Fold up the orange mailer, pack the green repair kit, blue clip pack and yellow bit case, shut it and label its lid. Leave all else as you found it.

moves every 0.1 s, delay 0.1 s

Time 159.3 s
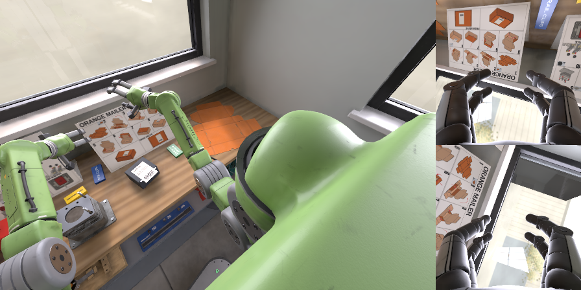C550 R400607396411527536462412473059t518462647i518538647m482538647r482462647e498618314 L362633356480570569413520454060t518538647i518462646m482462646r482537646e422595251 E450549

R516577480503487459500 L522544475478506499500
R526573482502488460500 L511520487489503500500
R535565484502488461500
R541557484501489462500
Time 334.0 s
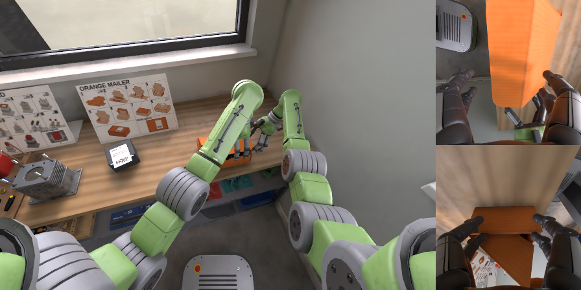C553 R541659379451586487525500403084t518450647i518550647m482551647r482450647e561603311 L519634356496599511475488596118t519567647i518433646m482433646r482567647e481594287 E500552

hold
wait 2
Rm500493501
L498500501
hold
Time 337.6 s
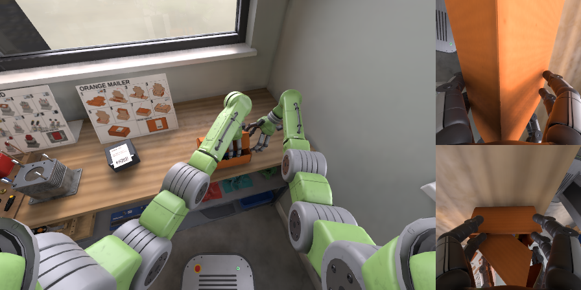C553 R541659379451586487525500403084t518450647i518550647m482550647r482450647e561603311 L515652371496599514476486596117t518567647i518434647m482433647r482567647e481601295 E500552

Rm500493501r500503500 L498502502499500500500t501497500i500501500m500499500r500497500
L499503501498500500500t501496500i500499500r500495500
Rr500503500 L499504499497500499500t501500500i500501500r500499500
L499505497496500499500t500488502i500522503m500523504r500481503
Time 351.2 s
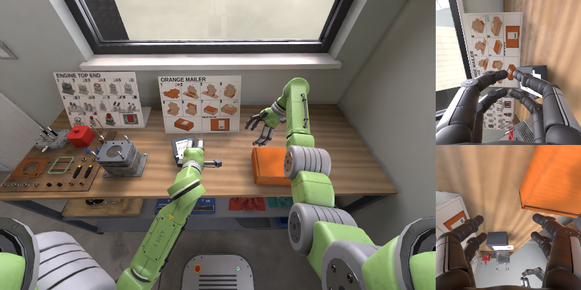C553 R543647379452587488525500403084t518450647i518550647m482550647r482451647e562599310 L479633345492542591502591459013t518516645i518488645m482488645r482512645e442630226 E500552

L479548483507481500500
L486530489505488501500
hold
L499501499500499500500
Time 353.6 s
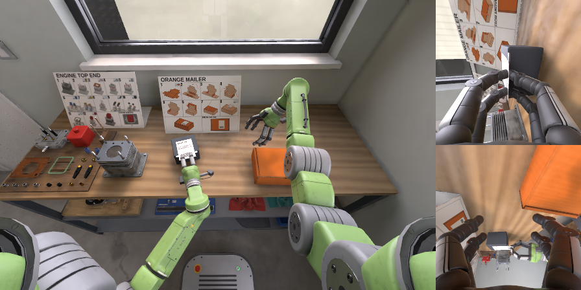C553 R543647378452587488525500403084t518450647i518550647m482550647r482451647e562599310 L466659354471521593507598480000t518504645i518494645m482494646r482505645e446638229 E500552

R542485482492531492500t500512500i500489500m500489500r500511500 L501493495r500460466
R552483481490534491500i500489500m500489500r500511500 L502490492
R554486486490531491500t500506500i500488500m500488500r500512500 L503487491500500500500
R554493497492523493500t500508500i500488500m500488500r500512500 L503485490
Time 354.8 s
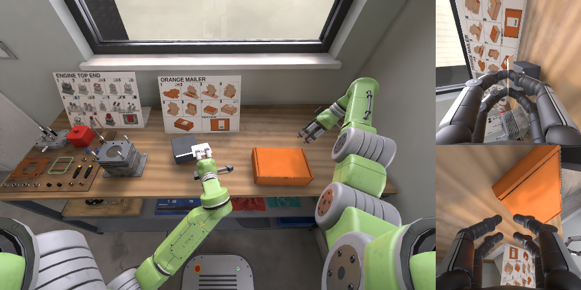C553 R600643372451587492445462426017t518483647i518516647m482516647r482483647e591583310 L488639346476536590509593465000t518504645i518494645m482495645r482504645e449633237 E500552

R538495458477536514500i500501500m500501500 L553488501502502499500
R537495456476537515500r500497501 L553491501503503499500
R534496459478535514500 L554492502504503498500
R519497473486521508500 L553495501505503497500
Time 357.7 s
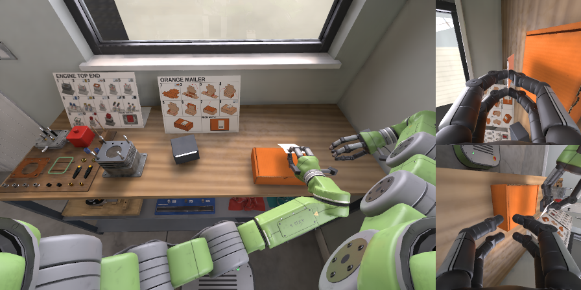C553 R622641350426567502433426501014t518485647i518515647m482515647r482485647e613576299 L577636347501541591499591459000t518504645i518494645m482495645r482504645e504616261 E500552

hold
Re499509499
hold
Re498509499
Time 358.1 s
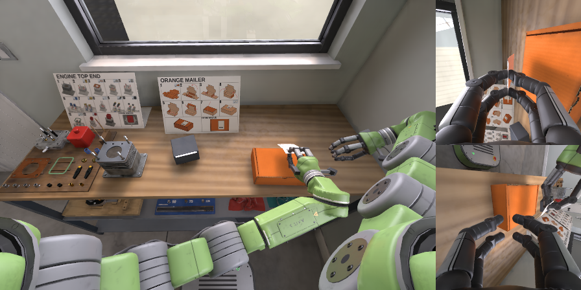C553 R622642350426567501433426501014t518485647i518515647m482515647r482485647e612581298 L577637347501541591500591459000t518504645i518494645m482495645r482504645e504616261 E500552

hold
hold
hold
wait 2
R497497497 L499498499
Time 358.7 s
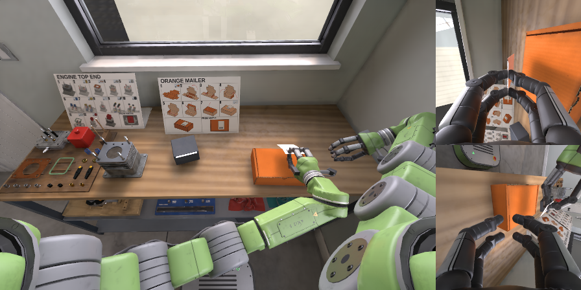C553 R622642350426567502433426501014t518485647i518515647m482515647r482485647e612582298 L577638347501541591499591459000t518504645i518494645m482495645r482504645e504616261 E500552

R497492497e500494500 L499493499e502493501
R497485497e500487500 L499485499e502484501
R496477497e500480500 L499478498e502479501
R496475496e500477500 L498476498e501477501
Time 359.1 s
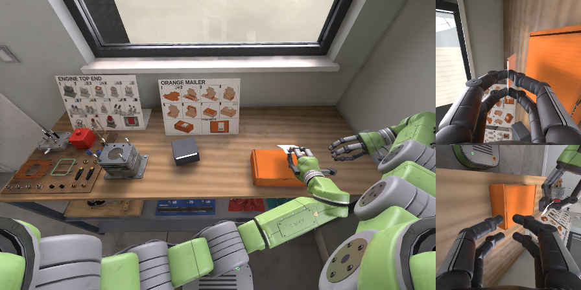C553 R622642350426567502433426501014t518485647i518515647m482515647r482485647e612583298 L577637347501541591499591459000t518504645i518494645m482495645r482504645e504617261 E500552

R496476496e500479500 L498476499e502476501
R497482497e500485500 L498483499e502479501
R497491497e500493500 L499492499e502488501
hold
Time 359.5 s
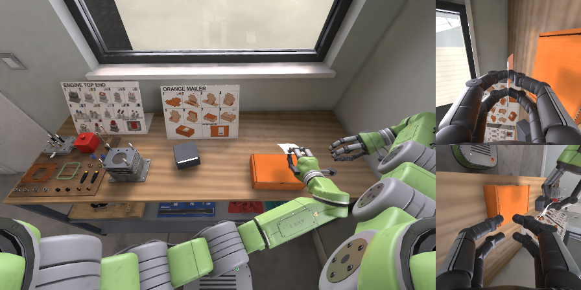C553 R622642350426567502433426501014t518485647i518515647m482515647r482485647e612582298 L577637347501541591500591459000t518504645i518494645m482495645r482504645e504616261 E500552

hold
hold
R497497498
L498499498
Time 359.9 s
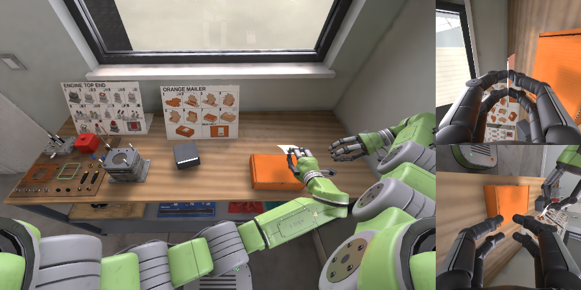C553 R621642350426567502433426501014t518485647i518515647m482515647r482485647e612582298 L577638347501541591499591459000t518504645i518494645m482495645r482504645e504616261 E500552

L498509498501500500500
L498522497502500500500
L498529496502500500500
L499529496502500500500
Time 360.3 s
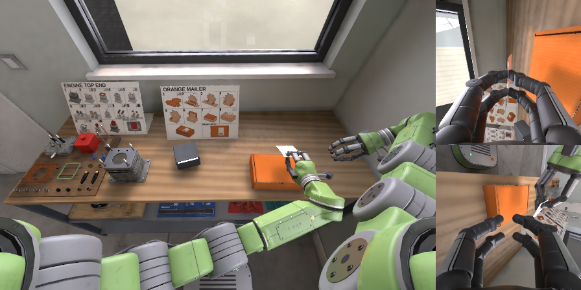C553 R622642350426567502433426501014t518485647i518515647m482515647r482485647e612582298 L577644346501539592499592461000t518504645i518494645m482495645r482504645e504617261 E500552

L498528496503500500500
L498527496
L498524494503501500500
R496498497 L498520493504501500500
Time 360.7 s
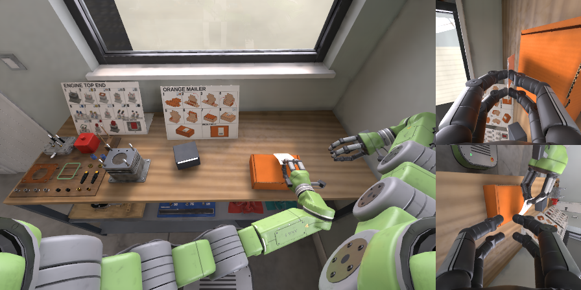C553 R621642350426567502433426501014t518485647i518515647m482515647r482485647e612582298 L577657345501535593499593465000t518504645i518494645m482495645r482504645e504621260 E500552

R489500499 L498514493504500499500
R481503500 L499508494503500499500
R476504501 L498506495502500500500t500470478i500541467m500543463r500460468
R476503502e485514498 L498505496502500500500
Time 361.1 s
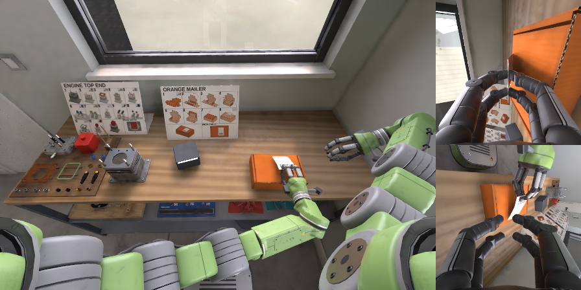C553 R616644351426567502433426501014t518485647i518515647m482515647r482485647e607585297 L577663343501531595499595469000t518504645i518494645m482495645r482504645e505622259 E500552

R477503502e486516498 L499504496
R468506504 L499504497501500500500
R455509507 L499501498
R447512509
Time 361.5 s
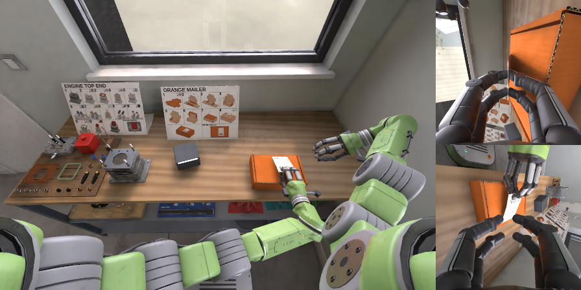C553 R605647353426567502433426501014t518485647i518515647m482515647r482485647e601591296 L577665342501529596499596471000t518504645i518494645m482495645r482505645e506622259 E500552

R445512510
R447513510500499501500
R451514509
R465519506
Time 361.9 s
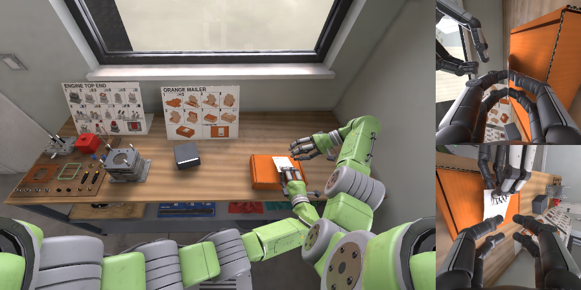C553 R580654358426567501433426501014t518485647i518515647m482515647r482485647e584604293 L577665342501529596499596471000t518504645i518494645m482495645r482505645e507622259 E500552

R482524502
R494527500
R498528499
R499523498
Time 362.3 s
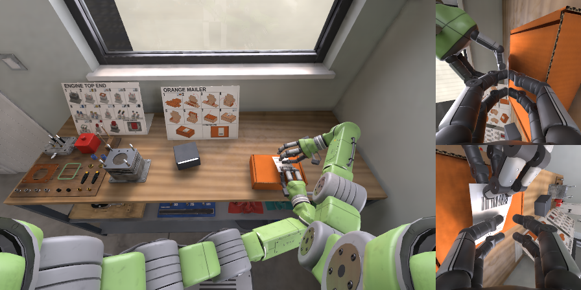C553 R575664359425567500433425501014t518485647i518515647m482515647r482485647e582610293 L577665342501530596499596470000t518504645i518494645m482495645r482505645e507622259 E500552

R499515499 Lt500472480i500538471m500540467r500462471
R499511498t501498501 Lt500486493i500520490m500521489r500481490
R498512497 Lt500501500i500500501m500501500r500500501
R497511496t501494502r500495501 Li500499500m500499500r500501500
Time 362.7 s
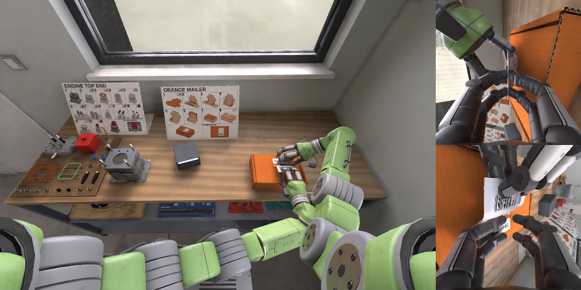C552 R576670360426567502433426500007t518492644i518515647m482515647r482492644e583613294 L577665342501529596499596471000t518505645i518494646m482494646r482505646e507622259 E500552

R497510496t501491503r500491503 Lt500501499i500499499m500499499r500501499
Rt501488504r500488504 Lt500501499i500498499m500499499r500502499
Rt501487505r500486505 Lt500504500i500497500m500497500r500504500
R496508496t501485505r500484505 Lt500513501i500489500m500489500r500513501
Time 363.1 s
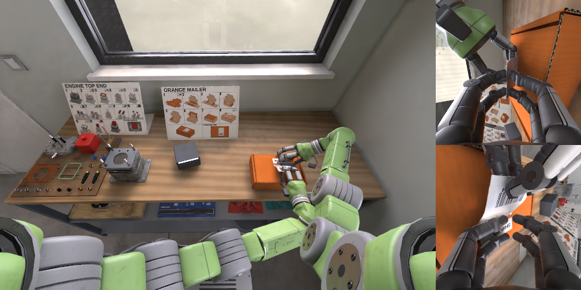C552 R577670361426568502432426500007t518492644i518515647m482515647r482494644e583614295 L578665342501529596499596471000t518506644i518491645m482492646r482506644e507622260 E500552

Rt501485505r500482505 Lt500515502i500487501m500487500r500515502
Rt501485504r500480505 Lt500513501i500492501m500491500
Rt501485504r500478505 Li500498501m500497501r500503501
Rr500477506 Lt500504501
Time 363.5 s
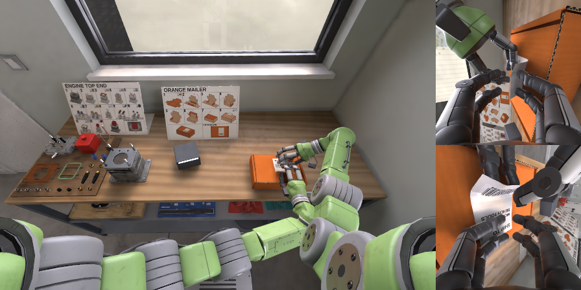C552 R577670361427568503432426500012t519487646i518515647m482515647r482492644e583614295 L578664343501529596500596471026t518522646i518480646m482480646r482521646e507621260 E500552

Rt500485504r500477506 Lt500500501
Rr500476505 Lt500496500
R497505496r500475505 Lt500495500
R497496496 L500500503
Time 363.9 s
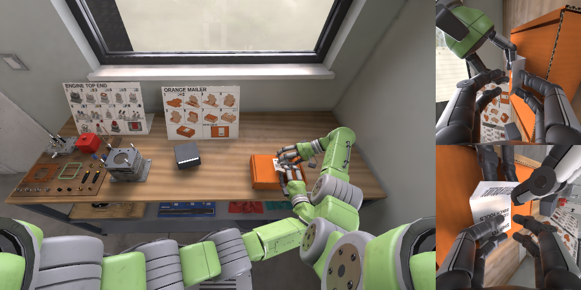C552 R576669361426568502432426500015t519484646i518515647m482515647r482488646e583613295 L578665343501529596499596471023t518521647i518481646m482481647r482519647e508621260 E500552

R498491495t500487504r500476504 L500500504t500497499i500504499m500505499r500495499
R499488494 Lt500494498i500509497m500510497r500490497
R500491492t500500499i500498500m500499500r500497500 Lm500508497
R499499491t500513496i500493498m500493498r500517496 Lt500502501i500496501m500496501r500504501
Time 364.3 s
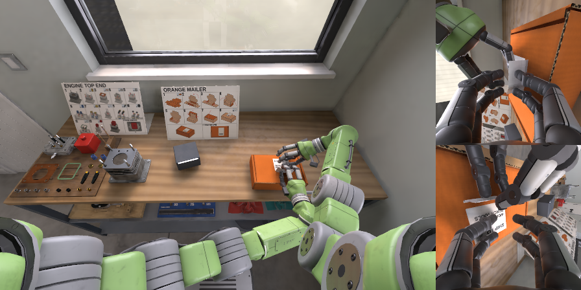C553 R576666358426567501433426500026t519473650i518515647m482515647r482470650e582612292 L577665343501530595499595470013t518516645i518487645m482487645r482513645e507621259 E500552

R498506493t500520493i500486494m500486494r500529491
R498510496t500521492i500480490m500479490r500533487
R499512498t500499501i500507502m500506502r500499501
R499512499t500494503r500492503
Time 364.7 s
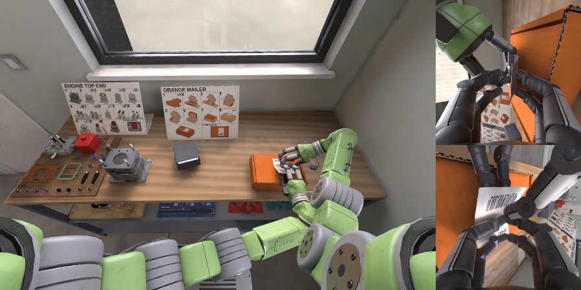C553 R575670356425567501433425501000t519491644i518504642m482506643r482493644e581614291 L577665343501530596499596470021t518519647i518481646m482482647r482519647e507621259 E500552

R499509499i500511504r500491503
Rt500495502r500488504
Rt499493503r500484505 L499499499
Rt499492503r500482505 L499497497
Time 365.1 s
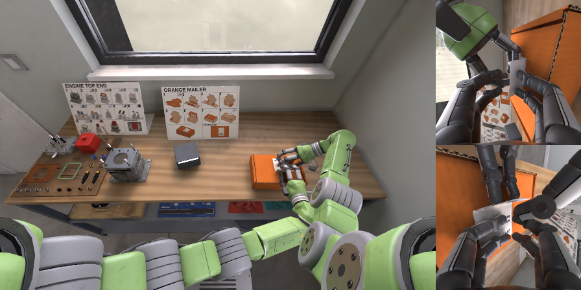C552 R576671357426567502433426500008t519490645i518515646m482514646r482496643e582615293 L577665343501529596499596471022t518519647i518481646m482481647r482519647e507621260 E500552

Rt499490503r500480506 L499495489
Rr500477506 L499495478
Rt500488504r500475506 L499497468
Rt500488504r500474506 L499498462
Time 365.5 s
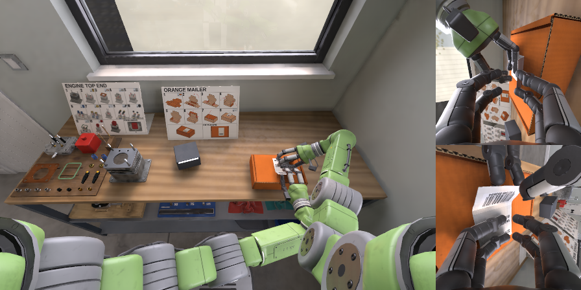C552 R576670357426567502433426500009t518489645i518515646m482514646r482495643e582615292 L577663336502529596499596471022t518519647i518481646m482481647r482519647e505623258 E500552

Rt500487504r500473506 L499499470
Rt499487504r500472506 L500500486
Rr500471505
Rt499487504r500471505
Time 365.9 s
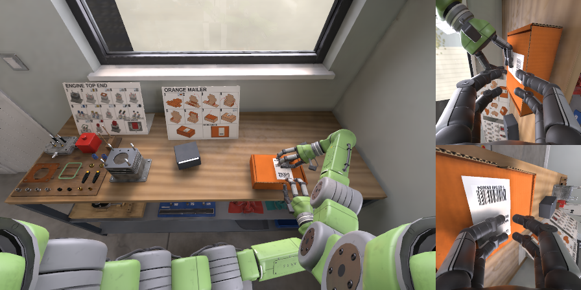C552 R576670358426567502433426500011t519487645i518515646m482514646r482492645e583614293 L578662326502529596500596471022t518519647i518481646m482481647r482519647e503626252 E500552

Rr500470505
Rt499486504r500469505
Rt499486505r500468505
Rr500467505 L501501503
Rt499486504r500467504 L502502503
Rt499486504r500467503
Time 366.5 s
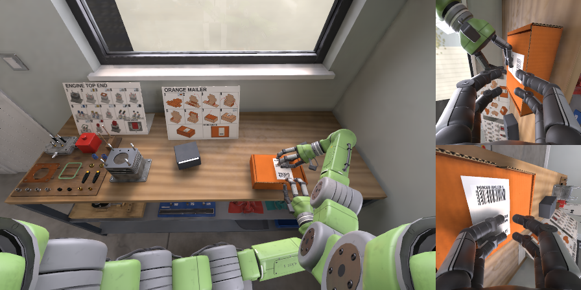C552 R576669358426568502432426499013t518486646i518515646m482514646r482488647e583614293 L578662327501529596500596471022t518519647i518481646m482481647r482519647e504625253 E500552

Rr500467503
R500511498t499486504r500467503
Rt500485504r500467503
R500502498r500466503
R500488498
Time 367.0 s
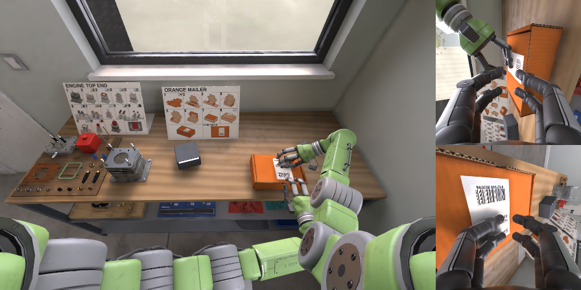C552 R576669358426568502432426499014t518485647i518515646m482514646r482486647e583614293 L578663327501529596500596471022t518519647i518481646m482481647r482519647e505625253 E500552

R500483495
R499486491t500499500r500481501
R498493481t500510497r500493500
R497499470t500512496r500503500
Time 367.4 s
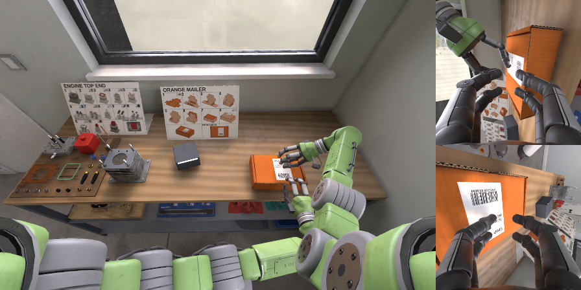C553 R575664354426567501433426500025t518473650i518515646m482514646r482458650e580612289 L577663326501530595499595470022t518519647i518481646m482481647r482519647e503625251 E500552

R497506473t500509497r500511499
R498511487r500521498
R500515497r500521497
R500517501t500501500r500517497
